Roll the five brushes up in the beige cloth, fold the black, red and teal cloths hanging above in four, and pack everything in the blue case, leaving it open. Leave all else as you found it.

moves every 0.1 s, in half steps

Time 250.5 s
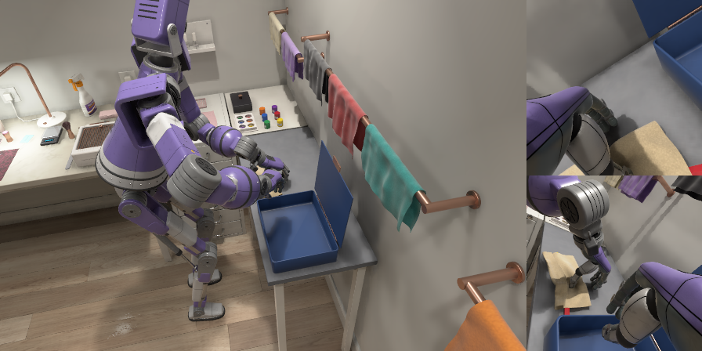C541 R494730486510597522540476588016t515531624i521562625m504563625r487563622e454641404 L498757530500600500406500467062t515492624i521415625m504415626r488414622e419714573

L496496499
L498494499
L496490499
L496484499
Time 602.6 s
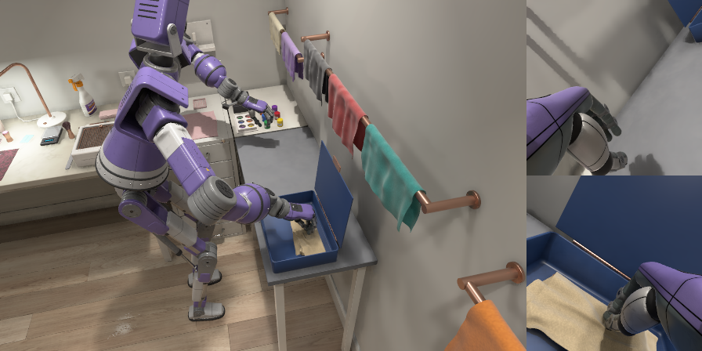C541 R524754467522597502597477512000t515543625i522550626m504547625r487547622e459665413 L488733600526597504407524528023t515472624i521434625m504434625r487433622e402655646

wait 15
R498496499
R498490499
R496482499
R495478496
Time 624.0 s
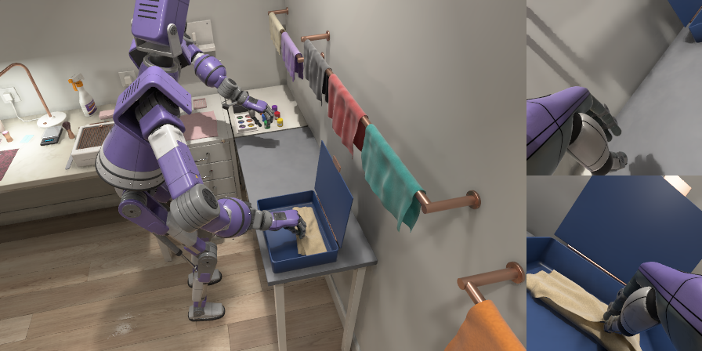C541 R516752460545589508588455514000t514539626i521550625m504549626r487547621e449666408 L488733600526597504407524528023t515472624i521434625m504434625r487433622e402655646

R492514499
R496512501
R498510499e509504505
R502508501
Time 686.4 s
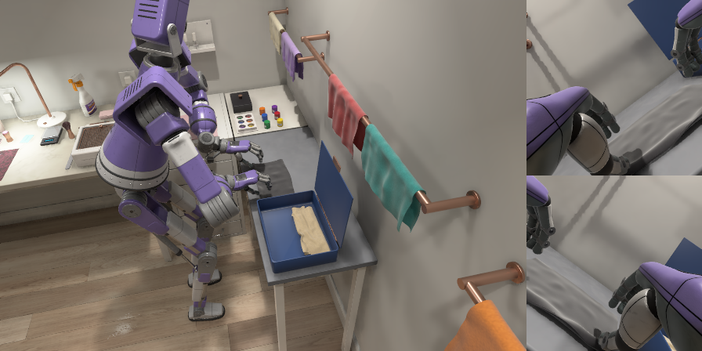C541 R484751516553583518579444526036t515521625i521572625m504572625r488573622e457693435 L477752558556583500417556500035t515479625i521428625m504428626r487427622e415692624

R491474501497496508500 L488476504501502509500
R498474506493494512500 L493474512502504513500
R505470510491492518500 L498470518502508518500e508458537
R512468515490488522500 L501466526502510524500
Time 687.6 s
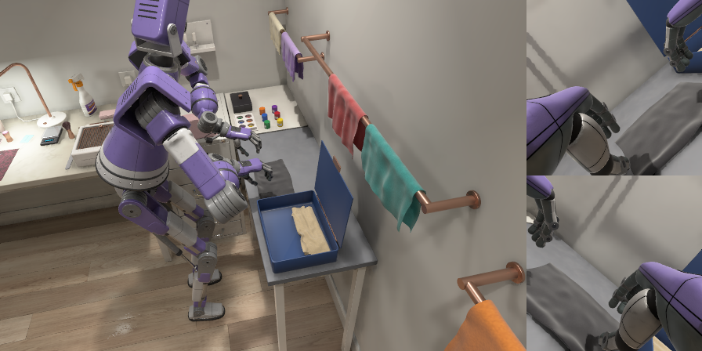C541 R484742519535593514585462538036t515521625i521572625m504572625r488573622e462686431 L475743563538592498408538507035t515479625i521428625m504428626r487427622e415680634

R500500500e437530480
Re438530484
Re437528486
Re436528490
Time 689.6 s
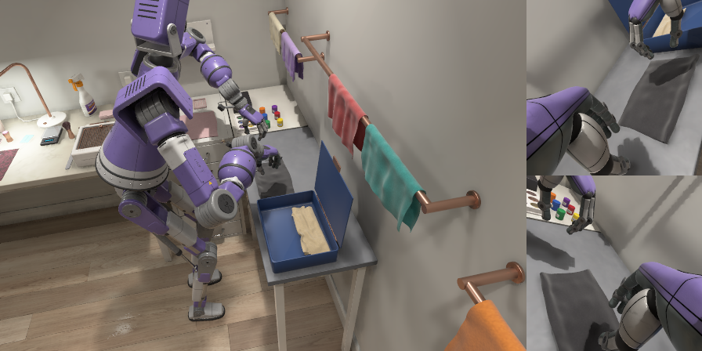C541 R491736528503600506564493577036t515521625i521572625m504572625r488573622e457692433 L478734581499600503411498545035t515479625i521428625m504428626r487427622e416653645

R515504518497466508500 L513500530505526515500
R514504520497464508500 L511498527505524515500
R515504518497466508500 L507500522505520510500
R514504520497466508500 L503500514504514508500
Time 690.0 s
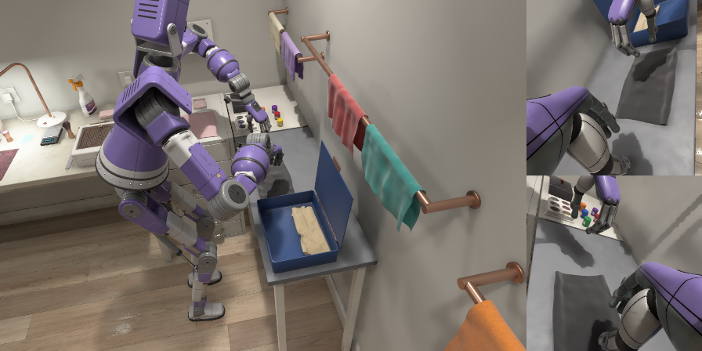C541 R493738532497600504543498590036t515521625i521572625m504572625r488573622e466687436 L480734587491599507421488560035t515479625i521428625m504428626r487427622e419650645

R514504520497466508500 L502500507501508504500
R514504520498466506500
R515508518498466506500e538480531
R513510517499466504500
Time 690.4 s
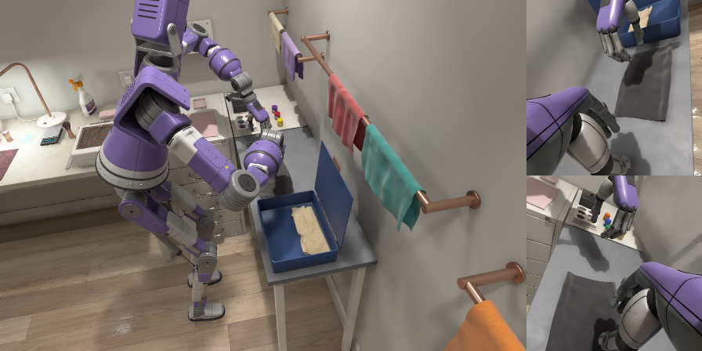C541 R496739536492600501520501598036t515521625i521572625m504572625r488573622e473683442 L480734588489599508423486562035t515479625i521428625m504428626r487427622e419649645

R513512517499466502500
R510518519500466500500
R509520516501468498500
R506522513503472499500
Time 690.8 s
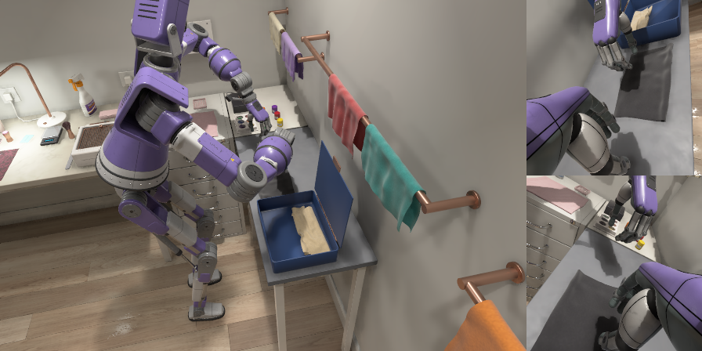C541 R498742539492600498497501600036t515521625i521572625m504572625r488573622e478682449 L480734588489599508423486562035t515479625i521428625m504428626r487427622e419649645

R505518508503478497500
R504514506503484499500
R502508505501490498500
hold
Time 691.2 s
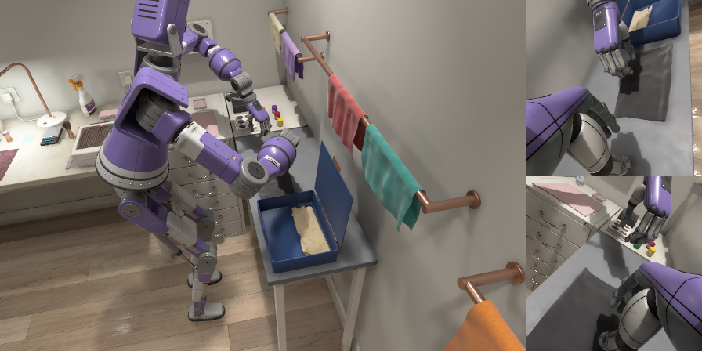C541 R499745541493600499484500599036t515521625i521572625m504572625r488573622e479683453 L480734587489599508423486562035t515479625i521428625m504428626r487427622e419649645

hold
hold
R499506497
R495512496
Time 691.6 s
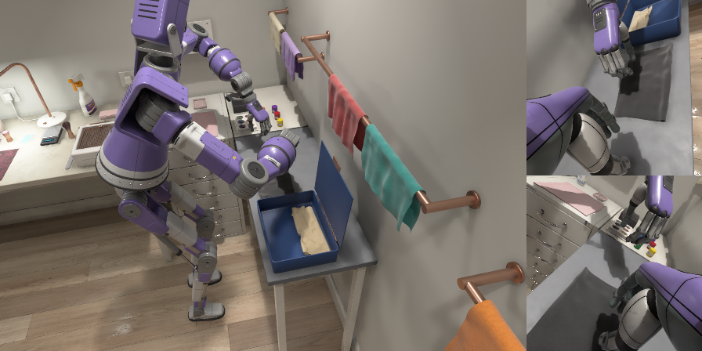C541 R499746541493600499484500599036t515521625i521572625m504572625r488573622e479683453 L480734587489599508423486562035t515479625i521428625m504428626r487427622e419649645

R491524497
R487530495
R485536495
R485536495
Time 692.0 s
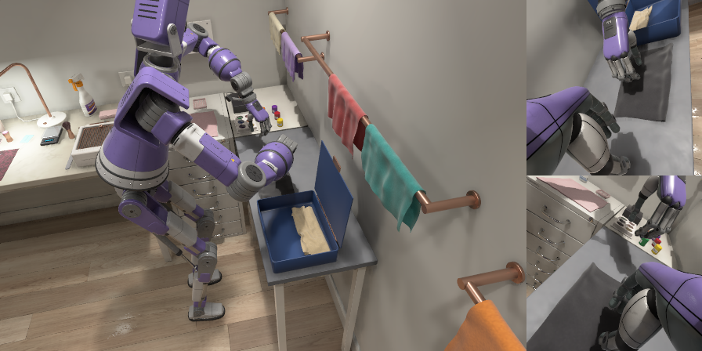C541 R497752540493600499484500599036t515521625i521572625m504572625r488573622e477686452 L480734587489599508423486562035t515479625i521428625m504428626r487427622e419649645

R488532498
R490526498
R496520499
R496518499
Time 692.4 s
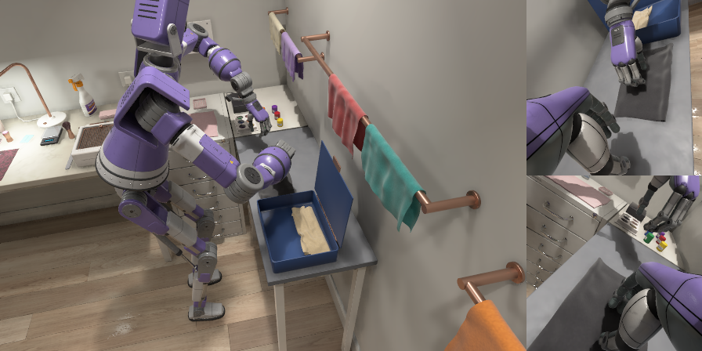C541 R495757539493600499484500599036t515521625i521572625m504572625r488573622e475688453 L480734587489599508423486562035t515479625i521428625m504428626r487427622e419649645

R498514499
R500512500
R500510500
R500508500
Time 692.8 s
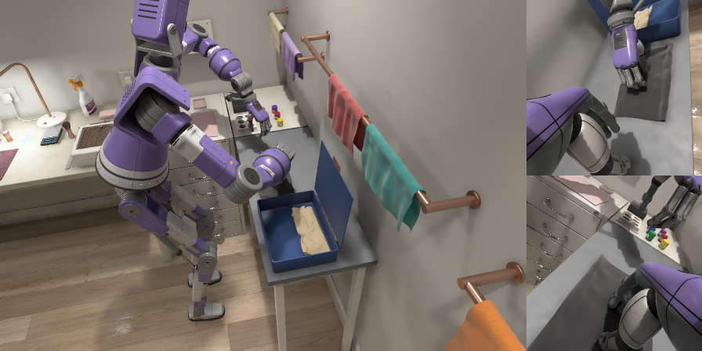C541 R495759539493600499484500599036t515521625i521572625m504572625r488573622e474689454 L480734588489599508423486562035t515479625i521428625m504428626r487427622e419649645

R500506500
hold
hold
Rt500507500i500496500m500496500r500495500
hold
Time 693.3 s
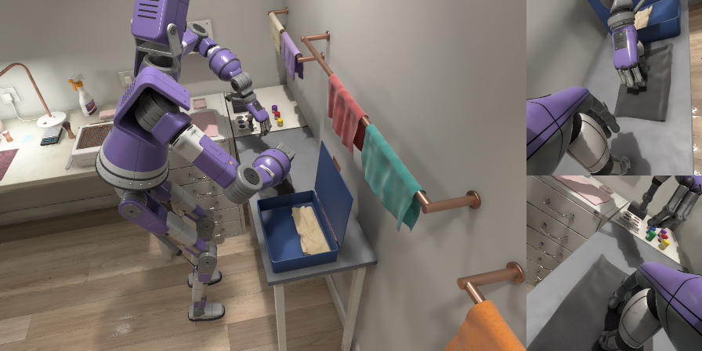C541 R495760539494600499484500599034t515522625i521571625m504571625r488572622e474689454 L480734587489599508423486562035t515479625i521428625m504428626r487427622e419649645

Ri500496500m500496500r500495500
Rt500506499i500495500m500496500r500495500
Rm500496500r500495500
Rt500505500i500495500m500496501r500495500
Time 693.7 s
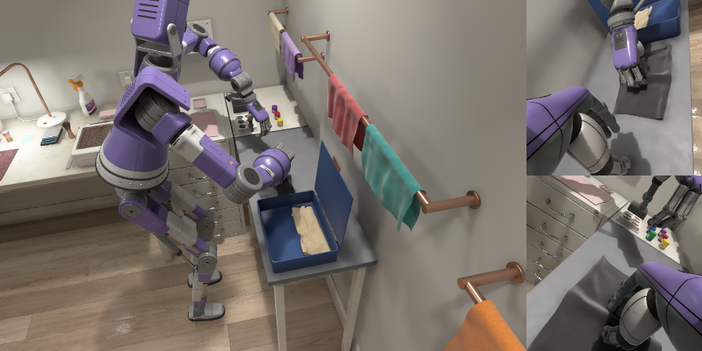C541 R495760539494600499484500599020t515530624i521565625m504565625r488564622e474689454 L480734587489599508423486562035t515479625i521428625m504428626r487427622e419649645

Ri500495500m500496501r500495500
Rt500503500i500495500m500496500r500494500
Rt500505500i500495500m500495500r500494500
Ri500495500m500496500r500494500
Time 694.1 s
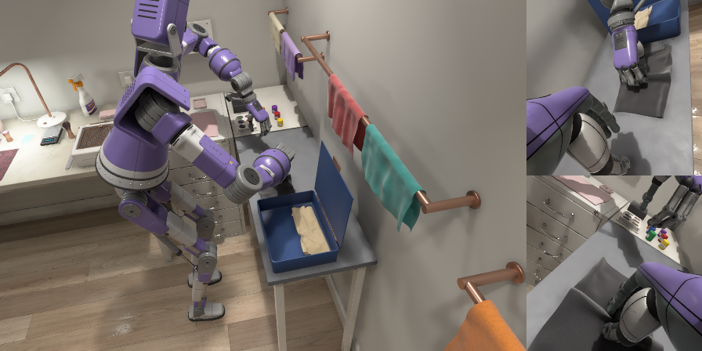C541 R495760539494600499484500599010t515534625i521559626m504559625r488557622e474689454 L480734587489599508423486562035t515479625i521428625m504428626r487427622e419649645

Rt500505500i500495500m500496501r500494500
Rt500505500i500494500m500496501r500494500
Rt500506500i500494500m500495500r500494500
Rt500506500i500493499m500495500r500495499
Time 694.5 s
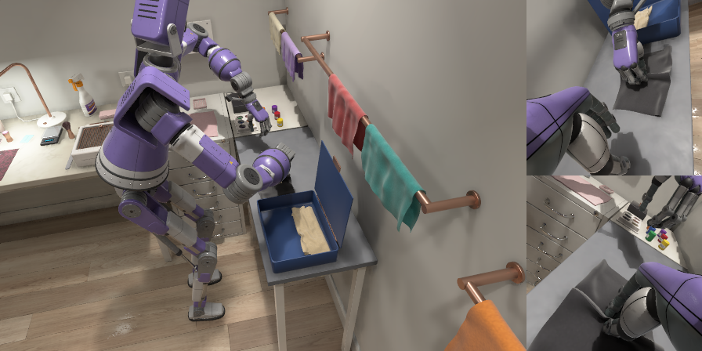C541 R495759540494600499484500599002t515537626i521554627m504554626r487549622e474689454 L480734588489599508423486562035t515479625i521428625m504428626r487427622e419649645

Rt500509499i500492498m500494500
Rt500504499i500496499m500494500
Rt500507498i499495498m500498499
Rt500513496i499492497m500497498
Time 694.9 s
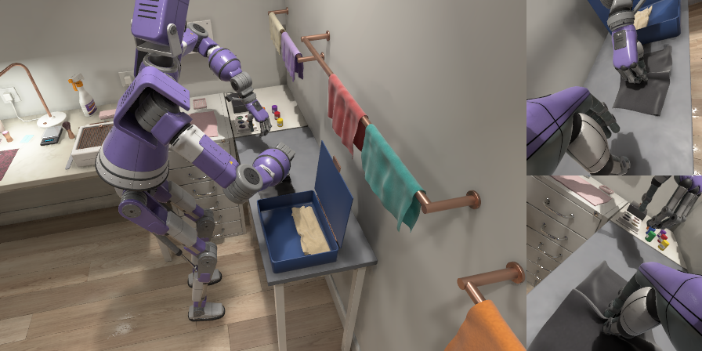C541 R495759540494600499484500599001t515537626i521553626m504551626r487547621e474689454 L480734588489599508423486562035t515479625i521428625m504428626r487427622e419649645

Rt501517495i499490497m500497498
hold
hold
Rm501496498
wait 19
R499502497
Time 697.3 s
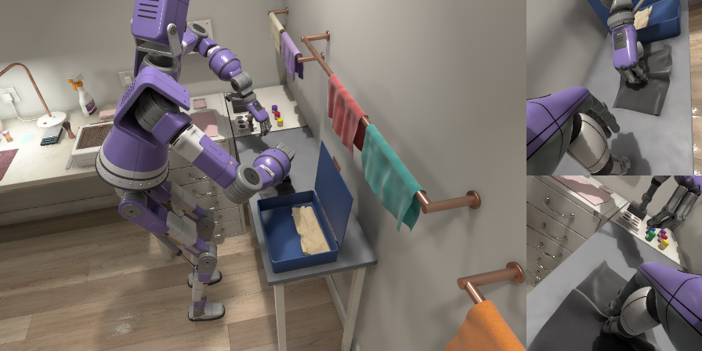C541 R495759540494600499484500599000t516538626i522553626m504552626r487547621e474689454 L480734587489599508423486562035t515479625i521428625m504428626r487427622e419649645

R499498497
R501494498
R500490500
R500488500
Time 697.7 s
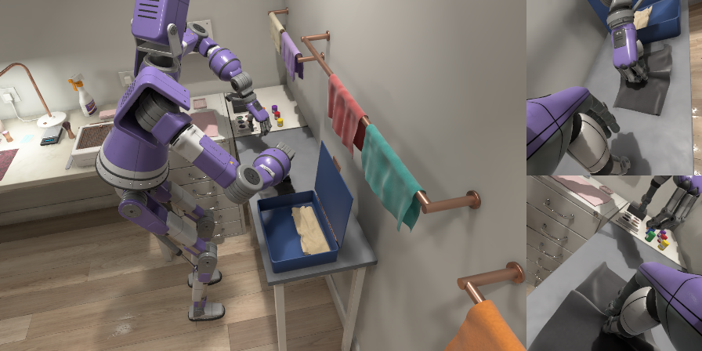C541 R495758539493600499484500599000t516538626i522553626m504552626r487547621e474689453 L480734587489599508423486562035t515479625i521428625m504428626r487427622e419649645

R500486500e508488496
R500486500
R500486500
R500484500
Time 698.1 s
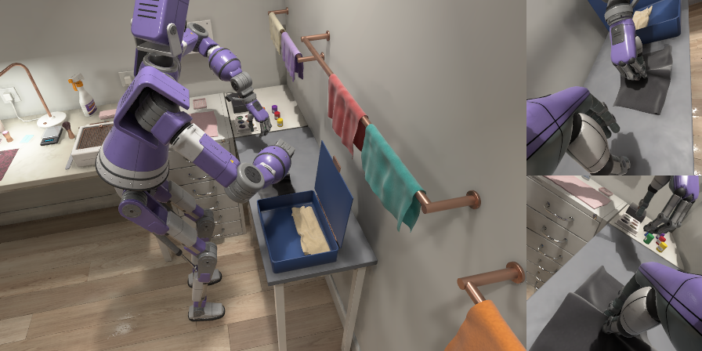C541 R495756539493600499484500599000t516538626i522553626m504552626r487547621e475687452 L480734588489599508423486562035t515479625i521428625m504428626r487427622e419649645

R502480501
R500476500
R500472500
R500470500
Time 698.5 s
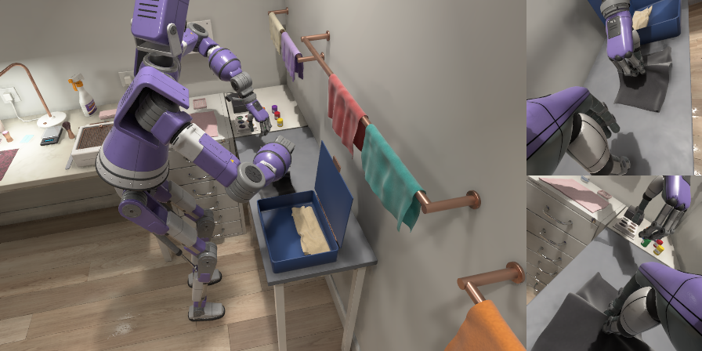C541 R495751539494600499484500599000t516538626i522553626m504552626r487547621e476685451 L480734587489599508423486562035t515479625i521428625m504428626r487427622e419649645

R500470500
R498468499
R500466500
R500468500
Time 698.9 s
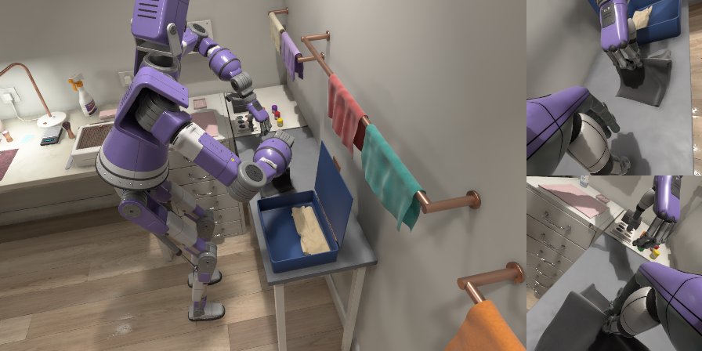C541 R495744539494600499484500599000t516538626i522553626m504552626r487547621e477683449 L480734587489599508423486562035t515479625i521428625m504428626r487427622e419649645

R500468500
R498468499
R500466500
R500468500
